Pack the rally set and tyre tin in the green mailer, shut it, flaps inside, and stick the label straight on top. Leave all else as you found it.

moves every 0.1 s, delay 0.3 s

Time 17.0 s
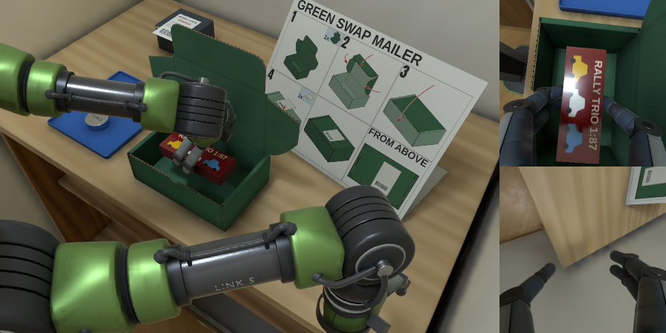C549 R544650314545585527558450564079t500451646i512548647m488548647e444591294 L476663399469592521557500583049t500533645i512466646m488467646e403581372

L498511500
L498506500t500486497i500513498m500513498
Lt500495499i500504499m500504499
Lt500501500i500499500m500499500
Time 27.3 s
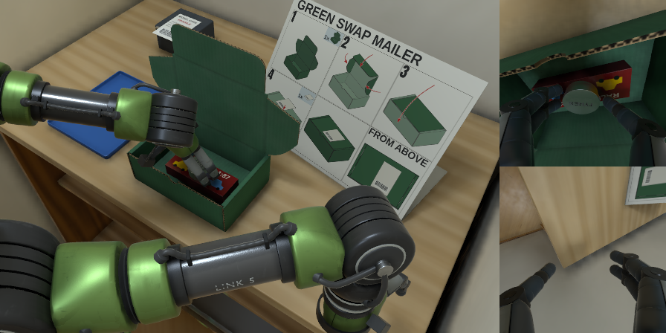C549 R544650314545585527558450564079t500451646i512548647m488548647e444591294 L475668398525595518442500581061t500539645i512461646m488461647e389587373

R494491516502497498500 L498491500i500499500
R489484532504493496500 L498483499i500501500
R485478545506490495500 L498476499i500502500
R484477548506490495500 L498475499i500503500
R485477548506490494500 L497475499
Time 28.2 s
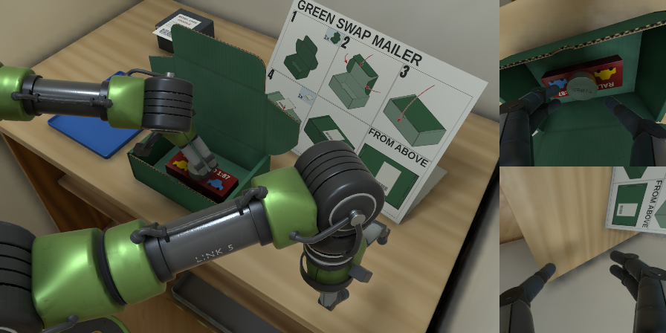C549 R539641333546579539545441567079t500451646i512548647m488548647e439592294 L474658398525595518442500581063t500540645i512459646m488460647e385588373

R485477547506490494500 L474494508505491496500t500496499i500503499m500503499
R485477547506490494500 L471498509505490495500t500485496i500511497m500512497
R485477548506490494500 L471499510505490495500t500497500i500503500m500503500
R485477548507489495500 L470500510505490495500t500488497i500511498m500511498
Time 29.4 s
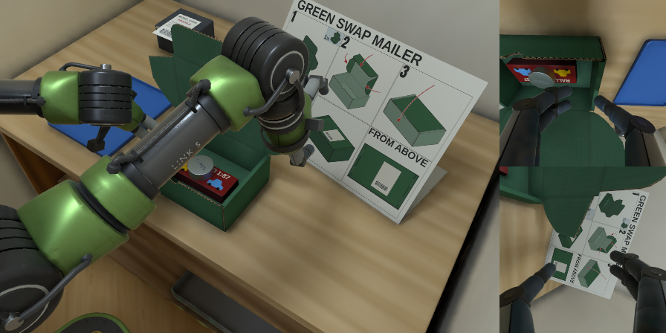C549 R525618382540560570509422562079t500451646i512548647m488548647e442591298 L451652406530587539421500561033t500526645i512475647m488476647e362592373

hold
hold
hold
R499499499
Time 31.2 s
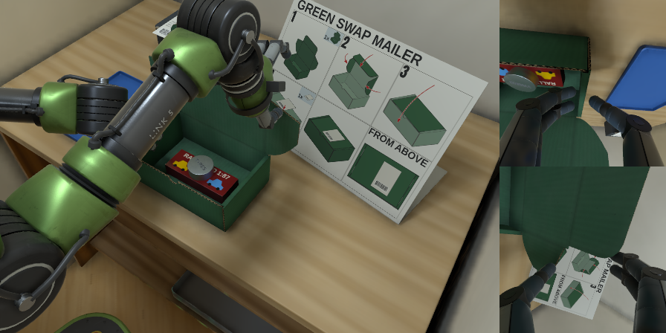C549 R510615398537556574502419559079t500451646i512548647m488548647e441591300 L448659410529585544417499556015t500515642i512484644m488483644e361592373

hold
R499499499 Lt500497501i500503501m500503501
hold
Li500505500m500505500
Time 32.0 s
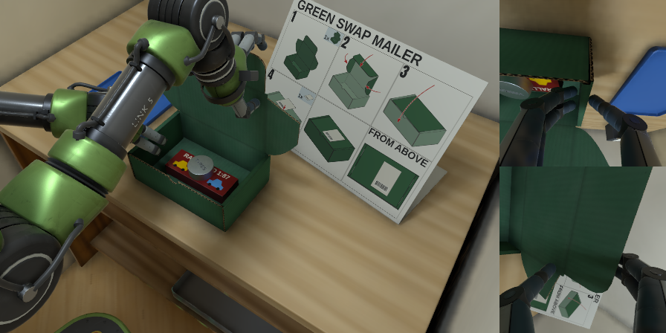C549 R503616404537556574502419559079t500451646i512548647m488548647e439591301 L449663411530585544417500556016t500517646i512484647m488484647e364592373

Lt500499499i500502499m500502499
Lt500487494i500511495m500510495
Lt500476486i500521490m500519490
Lt500468479i500527485m500526486
Lt500470480i500526486
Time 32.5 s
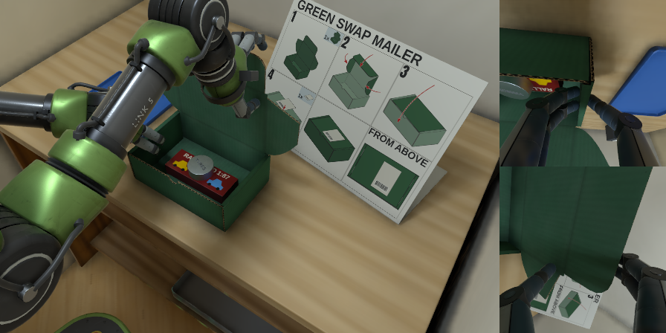C549 R503616404537556575502419559079t500451646i512548647m488548647e439591301 L449664412530585544417500556007t500513646i512488647m488488647e364592373

L499499499t500471481
hold
hold
hold
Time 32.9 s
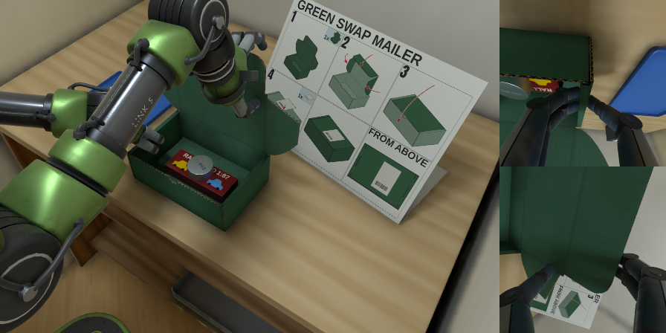C549 R503616404537556574502419559079t500451646i512548647m488548647e439591301 L449664412530585544417500557003t500510644i512490646m488490646e364592373

R498500499500494498500 L499500499
R496500499499487497500 L499502499
R495500499499482496500 L499503499
R495499499499481495500 L500503500
R495500499500481495500 L499504500
R495500499500481495500 L499505500
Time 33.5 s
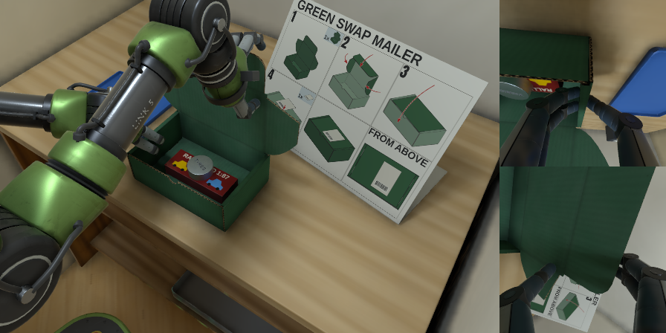C549 R502616404531555577495420560079t500451646i512548647m488548647e439591300 L449664411530585544417500557003t500510644i512490646m488490646e364592373

R495500500499481496500 L499506500
R496500499499481495500 L499507500
R494500496500480495500
R493501491502479494500 L499507500
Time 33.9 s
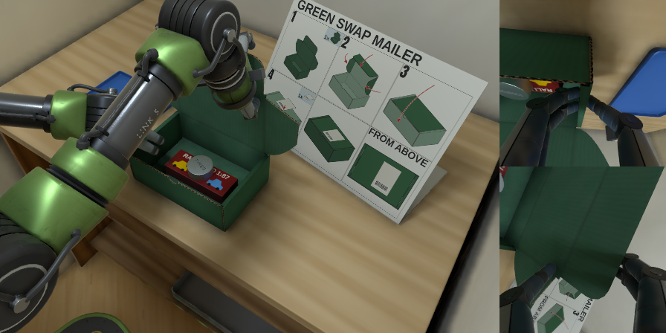C549 R500616404518554582479421557079t500451646i512548647m488548647e439591299 L449664411530585544417500557003t500510644i512490646m488490646e364592373

R491502489503479494500
R491502489503478494500
R491503490503479492500
R492504491504480490500t500501500i500499499
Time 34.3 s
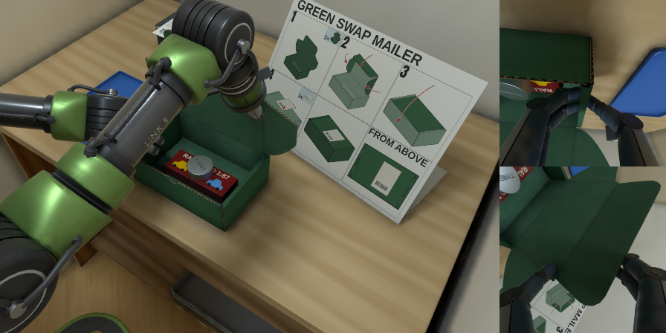C549 R498616402501554584461423550080t500450646i512548647m488548647e439591298 L449664411530584544417500556003t500510644i512490646m488490646e364592373

R492505492505481487500i500500499
R492505492505482485500t500502500
R492507493504484483500
R493508495504485482500
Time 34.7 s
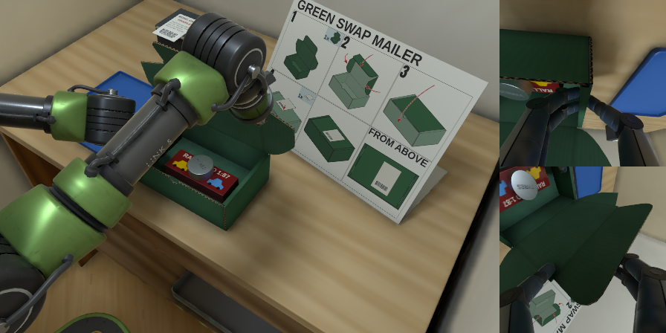C549 R494617398483552584442426534080t500450645i512548647m488548647e436592294 L449664411530584544417500556003t500510643i512490646m488490645e364592373

R493509497504487480500t500502500
R493511499503490479500
R494513502503496478500
R496516506502501478500
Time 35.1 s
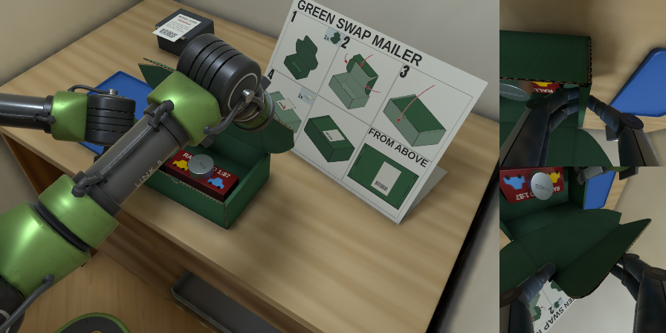C549 R492619395478552582426436520080t500451645i512547646m488548647e433592291 L449664411530584544417500556003t500510643i512490646m488491645e364592373

R498518510501507482500i500501501
R501518512498510488500
R509514508490509497500t500498500
R516507502481507503500i500497501
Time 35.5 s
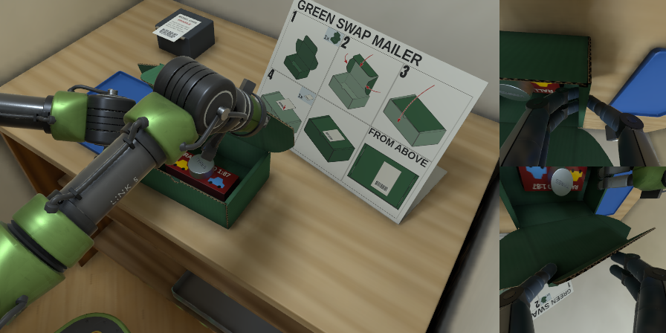C549 R491623396488555583410459514078t500453645i512549646m488548647e429591284 L449664411530584544417500556003t500510643i512490646m488491645e365592373

R520500496473504502500i500496501
R520496493471502497500i500492501
R514496494479501495500i500490501
Ri500489501
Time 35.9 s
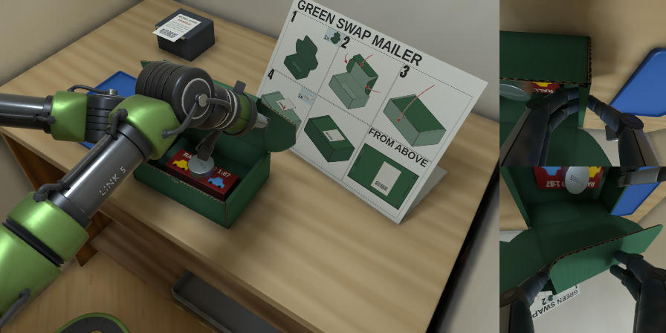C549 R494627398497565576410465527083t500451645i512555646m488548647e433592290 L449664411530584544417500556003t500510643i512490646m488491645e365592373

R503501498496501499500i500488500
Ri500488500
Ri500489500
R501501500i500490500
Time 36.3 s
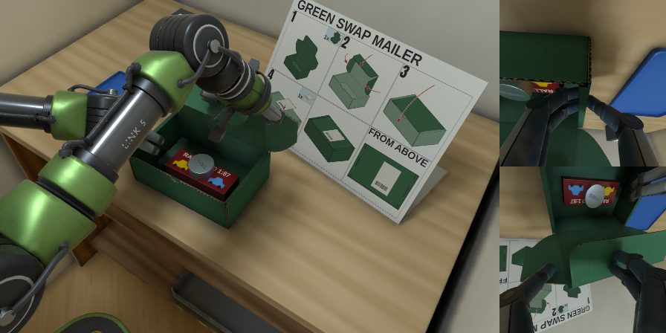C549 R498626395500580560409475534082t500451645i512553647m488548647e437592296 L449664411530584544417500556003t500510643i512490646m488491645e365592373

hold
hold
hold
R505498500495498494500i500495501 L499504500t500481490i500516493m500515493
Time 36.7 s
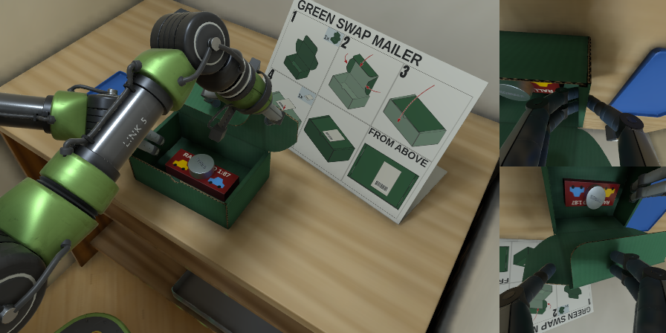C549 R498627395500581559409475534079t500451645i512547646m488548647e437592297 L449664411530584544417500556003t500510643i512490646m488491645e365592373

R508496500490494488500i500496501 L499502500t500497499i500503499m500503499
R511494500487492484500 L499500500t500501500i500499500m500499500
R511494500487492484500i500496500 L498495499t500502500i500498500m500498500
R510495500490492488500 L496483497500499500500t500503500i500497500m500497500
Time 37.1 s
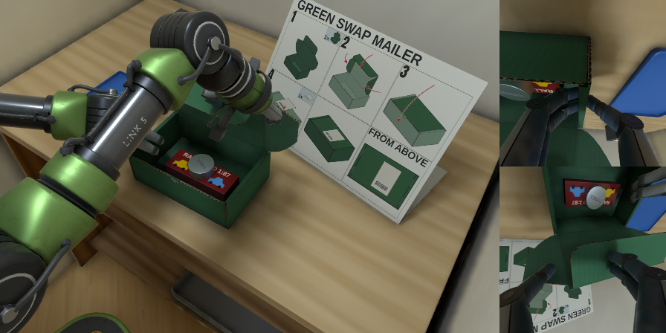C549 R499626395501582557408479533078t500451645i512546647m488548647e438592298 L449664411530585544417500556003t500511644i512490646m488490646e364592373

R507497501494491493500 L493468494t500506500i500493500m500493500
R505499500497491497500i500497500 L490456497498503500500t500516501i500483500m500483500
R505500500499491499500i500498500 L488450503496511501500t500523501i500477500m500477500
R505500500499492500500 L488446512494521501500t500528501i500473500m500473500
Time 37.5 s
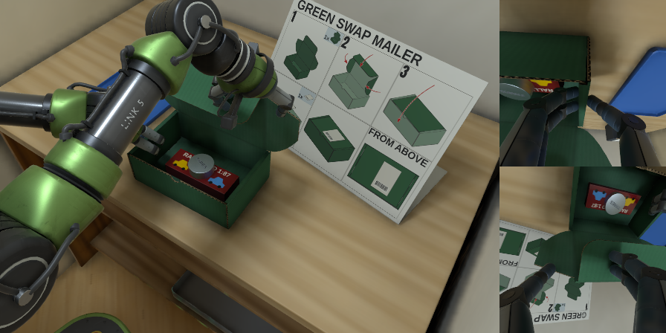C549 R503624395510588546403497526079t500451645i512546647m488548647e439591300 L448663411529585544417500556009t500514644i512487646m488488646e364592373

R506500501499491500500i500499500 L487443519493528501500t500521500i500479500m500478500
R505500501498491499500 L487441523492533501500t500513500
R505500501498491499500 L489442525492534501500
R505500501499491499500 L498448526493532501500
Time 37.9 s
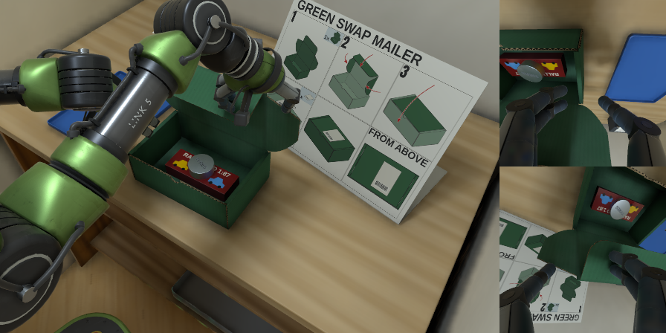C549 R505624395505590544401499514079t500451645i512546647m488548647e440591301 L445644412535587534427503568062t500540645i512461647m488462646e351592371

R506500501499491500500 L510457527495529501500
R506500501499491500500i500498500 L524472526496522501500
R506500500499491500500 L532487524498515500500
R505500501499491500500 L534502518498509500500
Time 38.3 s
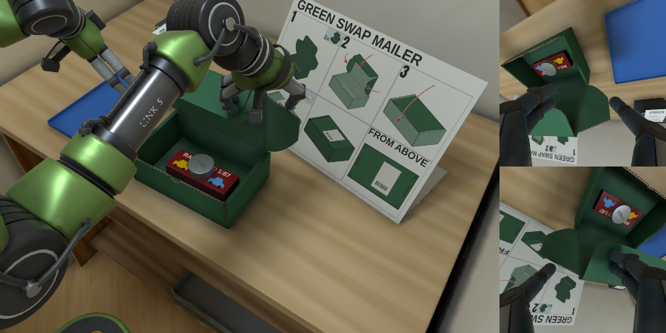C549 R506624396501590543400500502079t500451645i512548646m488548647e441591302 L442625421542590509458510590079t500549645i512453647m488453646e349591368

R505500501499492500500i500497501 L528510511499506500500
R503499500499494499500 L517509505
hold
hold
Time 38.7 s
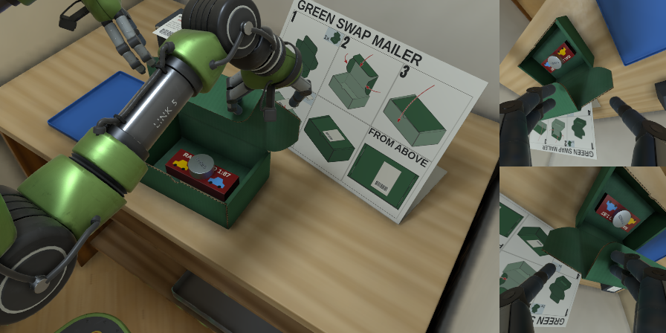C549 R508624396496591541400499493080t500451645i512549646m488548647e443591304 L452620428543590499475513596079t500549645i512453647m488452646e359592373

Ri500495500
hold
hold
R502506499497497510500i500496500 L500509500494498501500
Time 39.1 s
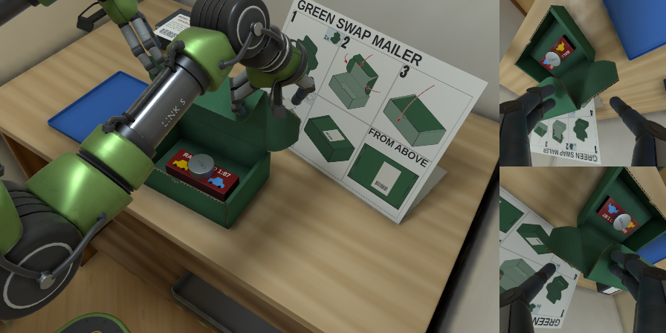C549 R509624397494591540401499487080t500451645i512549647m488548647e444591304 L456623429542591497477514596079t500549645i512453647m488452646e363592375

R504511498494495520500 L499518500488495501500
R503514496492498526500 L498521497482490500500
R499514493492504525500 L497517493481485499500
R493511491494515520500 L496510488484480497500
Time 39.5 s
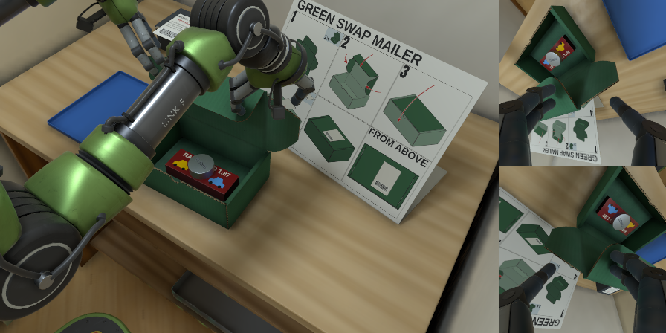C549 R509625396488592538401493486079t500451645i512548647m488548647e447590307 L456624429542591494476517596079t500549645i512453647m488452646e364592375

R488507491498523514500 L497506484489476496500
R484503492500527511500 L499503483491473494500m500501501
R483502495503528510500i500501500m500499500 L502502484492472493500
R484501498504528512500i500503500 L505501486491473491500
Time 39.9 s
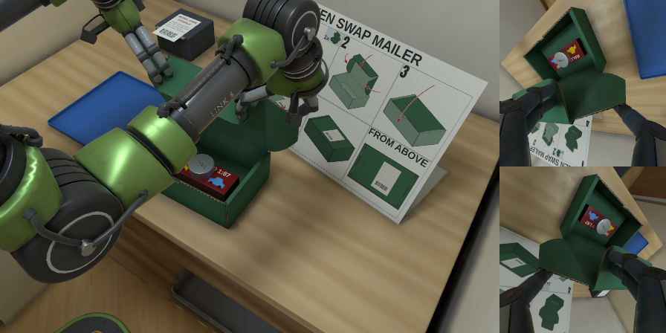C549 R508629394465588533407464495079t500451645i512545647m488548647e452588311 L456630427546587484460537584080t500549645i512453646m488451646e364592376

R486502501506528513500t500503501 L507501488491474489500m500503501
R489500503506527515500t500504501 L507500492489475487500t500497501
R492499504507525517500m500499500 L506498496487476486500t500496501m500503501
R495496504507524519500i500499500m500498500 L505496498486477485500
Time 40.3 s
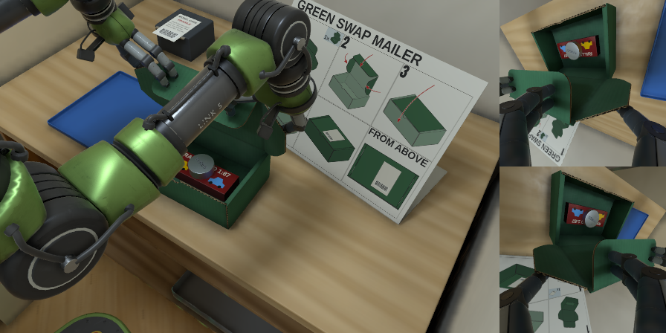C549 R503630393467582547415452524082t500448645i512546647m488549647e449589307 L456630422558581493440549563083t500551645i512453646m488450646e360592373

R496495504508523520500t500506500i500495500m500495500 L505495499486478485500t500497500i500501500m500501500
R497496505508523521500i500494500 L505496500486478485500t500494500i500505500m500503499
R498497505508523521500t500506500i500494500m500496500 L505496500486478484500
R498497505508523520500t500506500i500494500m500496500 L504497501485478484500t500493500i500506500m500503500
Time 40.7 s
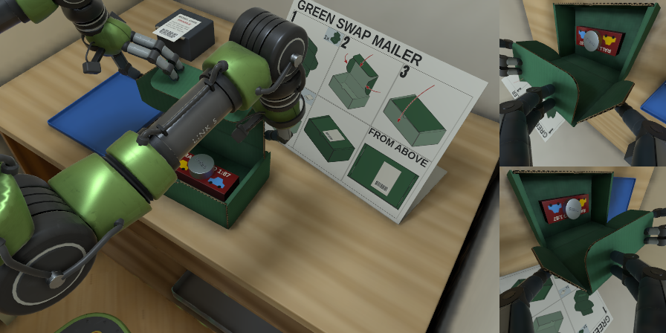C549 R501629394469572562434437540081t500450646i512548647m488548647e447590305 L459629421570571499435564540081t500551646i512452646m488453647e357592371

R499497503507521519500t500506500i500495500m500496500 L503497501486479485500t500493500i500505500m500503500
R498498502505515513500 L502497501490486490500t500493500i500505500m500504500
R499498501t500503500i500498500m500499500
Rt500503500i500497500m500499500 L500499499499498498500t500496500i500503500
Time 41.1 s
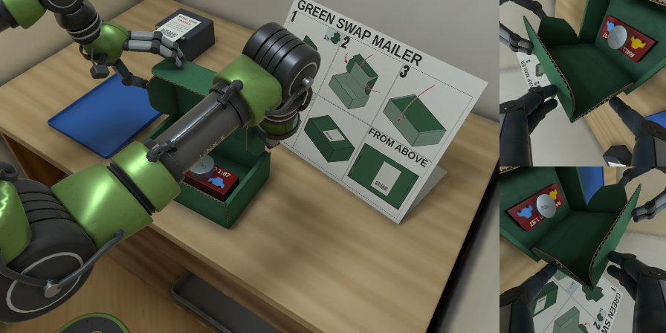C549 R501627397473557578468418548072t500454646i512543647m488542647e447590303 L461627422582557510443582507074t500547645i512457646m488456647e352592368

Ri500498500
hold
Rt500502500
R499499500500501501500m500501500 L500499500499499500500t500498500
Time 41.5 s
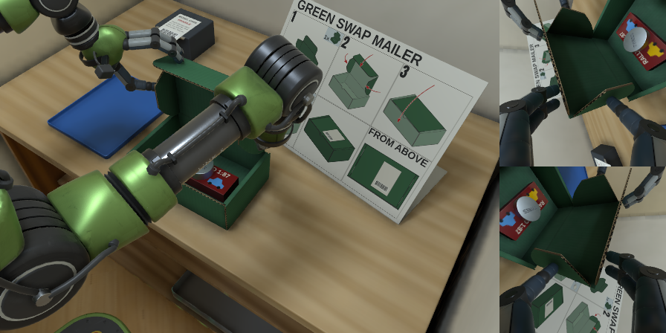C549 R501627397476552582480415548068t500455645i512541647m488541647e446590302 L461627422584552514448585496068t500544645i512459646m488459647e351591367

R501500501496506504500i500499500 L500500503493493501500
R504501503492512507500 L501502507486487503500
R506502505489516510500 L501503509481482504500
R507504506488518511500 L501504510479481505500
R506505506487517511500 L500505510479481503500t500499500
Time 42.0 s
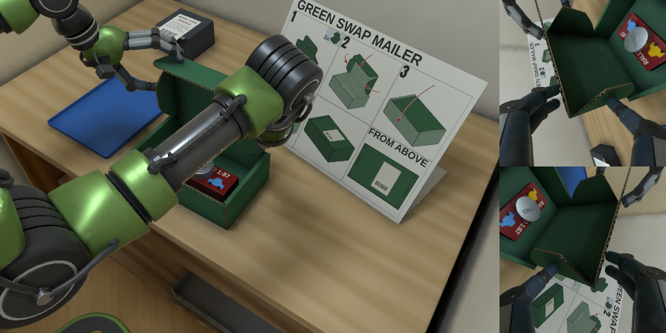C549 R501627397478553582484415551068t500455645i512541647m488541647e447590303 L461627422583553516448585491067t500544645i512460646m488459647e353592368

R506506505487516510500 L499507510480481501500
R502508505487510504500 L498508507484486502500
R498509505487503498500 L500508504490492505500
R494508504488495492500 L504506500499502510500
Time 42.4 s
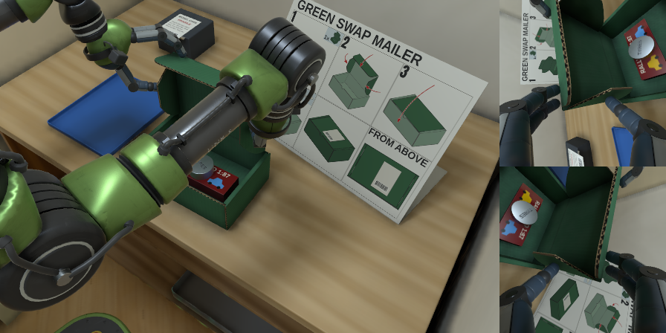C549 R504628399487563577506423564068t500457645i512542647m488541647e451589308 L462629426577561520450576459066t500542645i512459646m488459647e359592372

R491506502490489488500 L508504496506510515500t500503500i500496500m500497500
R489507496497485488500t500495500i500506500m500506500 L508503492511516516500t500508500i500491500m500493500
R487507490504481489500t500501500i500498500m500499500 L505503489513519513500t500509500i500492500
R486508485508479490500 L499505485515521506500t500508500
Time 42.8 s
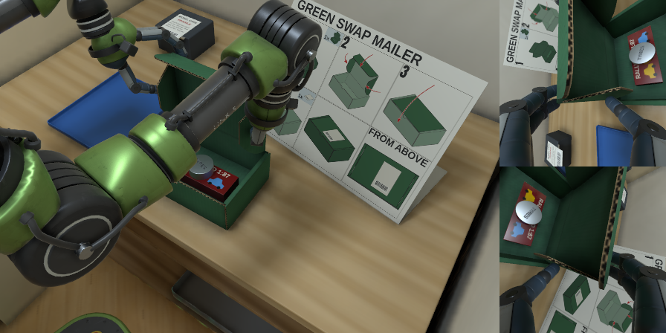C549 R504631400491573568509432573067t500457645i512541647m488541647e453588312 L462631428571567520450568446065t500542645i512461646m488459647e362592375

R485507483510479491500t500503500i500496500m500497500 L495506482516523500500
R485507483510479491500 L492508480516524496500
R485508484510479491500 L491508480516524495500t500499500
R485510485506479489500 L491508481515524495500t500498500
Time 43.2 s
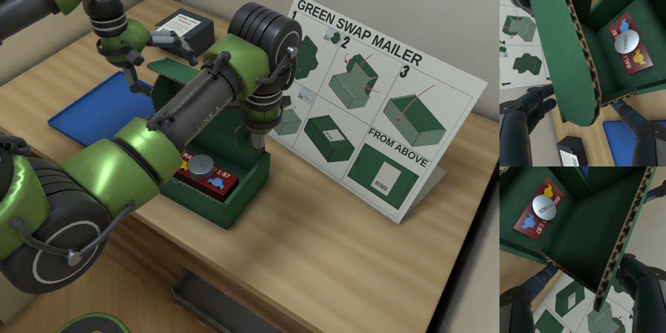C549 R501634398487574566485433572070t500455645i512543647m488542647e449589309 L463633425564576516431565469082t500552645i512453647m488453647e367591377

R484512485501480488500 L491509481515523497500t500496500
R484515485496481486500 L492512480514523503500t500495501
R483517486493483485500 L492515478513521510500t500494501
R484520487492485483500 L493519479514519515500t500493501
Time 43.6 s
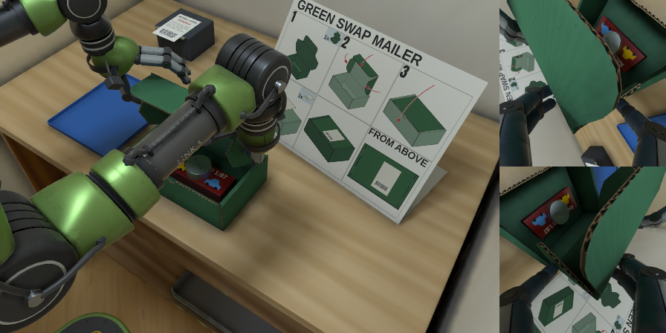C549 R496636393478568569461429558069t500455645i512542647m488541647e443591301 L461636418571570510429571503085t500554645i512452646m488452647e358592372

R486521488492487481500 L494521480515516517500t500493500
R488523489492488480500 L494524482516514517500t500493500
R489522490492489480500 L494523483516512516500t500493500
R492516492494493486500 L496517488511508512500
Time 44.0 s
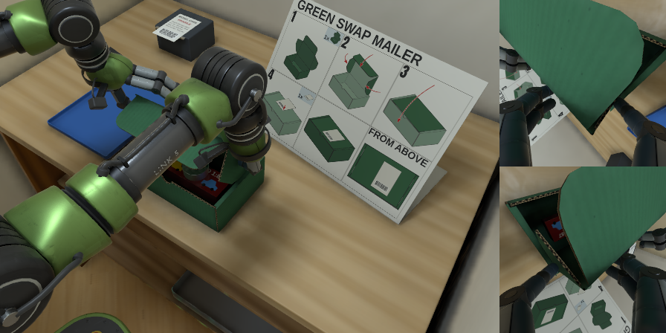C549 R490642387478578559436443551069t500456645i512543647m488541647e437592295 L458642410564577504428559536083t500552646i512452646m488452647e354592371

Lt500494500
hold
hold
R499501500
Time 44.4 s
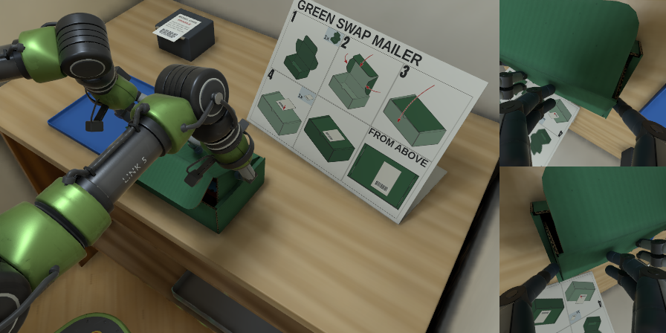C549 R488649384487585551421460547067t500457645i512542647m488541647e434592292 L455649405552585509425540553080t500549645i512452646m488452647e356592372

R500499500 L499497501500499500500
R503490501500506500500 L498486507499495500500
R508478502499512501500 L498474515498491501500
R511468503499516501500t500495500i500506500m500507500 L501467521496493505500
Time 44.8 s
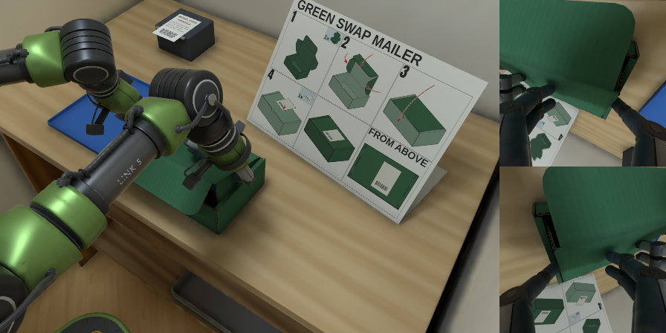C549 R487649384488586550420462547067t500456645i512541647m488541647e434592291 L455650405550586509425538554079t500548645i512452646m488452647e356592372

R511464501499516501500t500497500i500504500m500504500 L505469523494499510500t500502500
R509461493501511497500t500495500i500507500m500506500 L513477521492512517500t500504500
R505458485503506493500i500504500 L519487519490522522500
R492460480505502488500 L525495516488530524500
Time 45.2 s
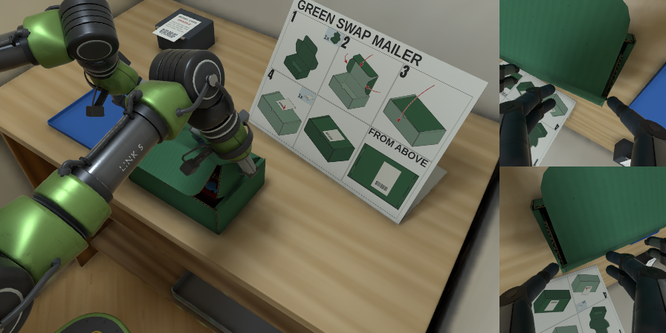C549 R491640385495586550429462559073t500454645i512545647m488545647e435592294 L456641411545589509420536548076t500545645i512452646m488452647e362592373

R478463480507501484500i500501500 L528500514486533521500
R464469482508500481500 L532507510482531508500
R456475485509500479500 L535515506477527493500
R451483490510499478500 L537523502472521481500
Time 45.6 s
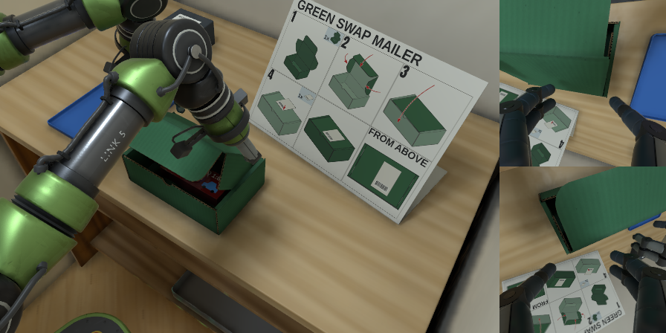C549 R491628380506584554429466562079t500452645i512548647m488547647e433592290 L462638416523597489427525564079t500548645i512452646m488452647e378590379

R450492497511499477500 L537526500470517475500
R454505506510498478500 L536526499470513473500
R461516513510499479500 L535525498472511473500
R473518513507499485500 L527519499479507479500
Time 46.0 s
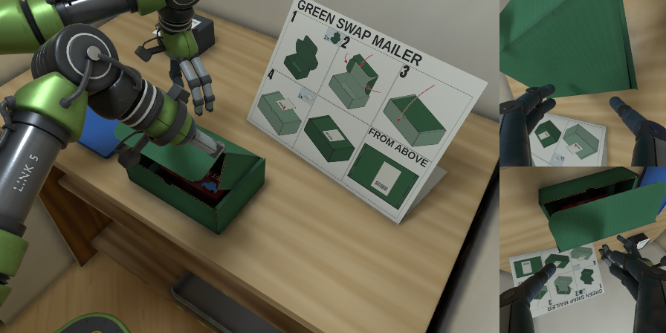C549 R477620375526574562422478559079t500451645i512548647m488547647e428589271 L475643418521587456453548574079t500549645i512452646m488452647e393584389

R485511508505499492500
hold
hold
R498499498
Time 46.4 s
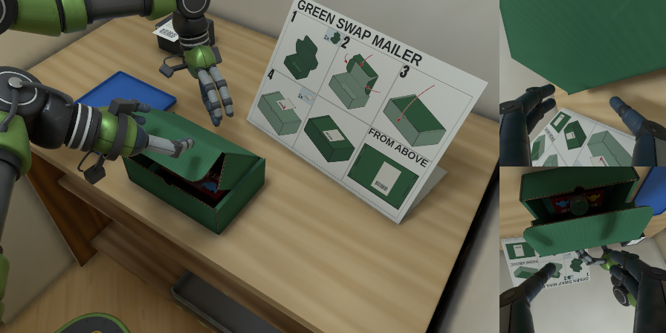C549 R465624380542559569418491557079t500451645i512548647m488547647e438588265 L487651417534560428481580557079t500549645i512452646m488452647e402576401

hold
L500500500500500500500
hold
R500501501
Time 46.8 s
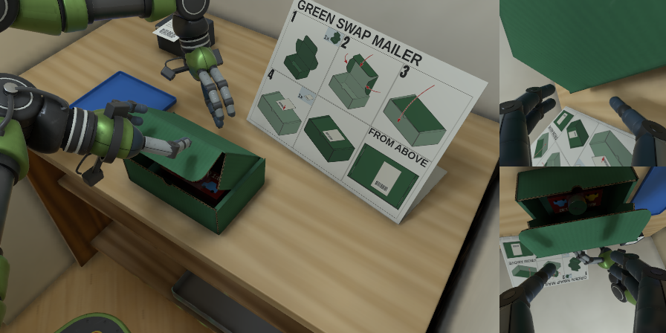C549 R464624379541558570418490556079t500451645i512548647m488547647e438588265 L486651416535560428481580557079t500549645i512452646m488452647e402577401

R500500501
R499500500
hold
hold
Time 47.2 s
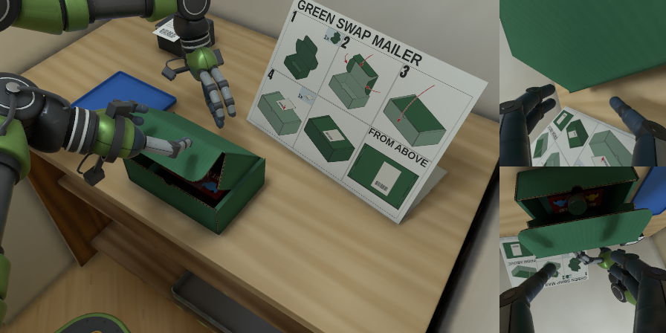C549 R465624380541558570418490556079t500451645i512548647m488547647e438588265 L487651417535560428481580557079t500549645i512452646m488452647e402576401

hold
R497508496499500499500 L499503492502500498500
R495516493499499499500 L498506484504500497500
R493523490499499498500 L496509477506501496500
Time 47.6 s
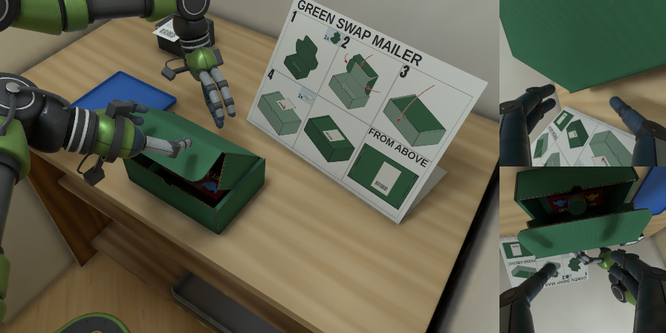C549 R465624380541558570418490556079t500451645i512548647m488547647e438588265 L487651417535560428481580557079t500549645i512452646m488452647e402576401

R493525490499499498500 L497508477506500496500
R495526495498499497500 L497506483505500496500
R499527500498499497500 L498503490503500497500
R501524505498500497500 L498501496502500498500
